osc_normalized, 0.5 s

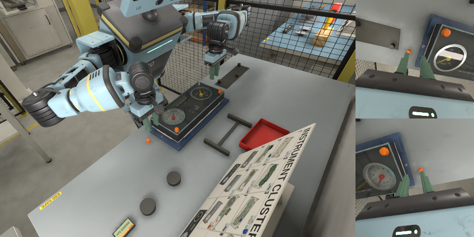R 421 -316 86, 0 0 -100, 0 -100 0, 30. L 418 104 87, 0 0 -100, 2 -100 0, 30. Base. Camera 848 -611 596, -51 51 -69, 75 65 -6

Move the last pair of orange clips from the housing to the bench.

[0.410, 0.323, 0.048, 0.000, 0.000, 0.000, 0.46, 0.412, -0.320, 0.051, 0.000, 0.000, 0.000, 0.46, 0.000, 0.000, 0.000]
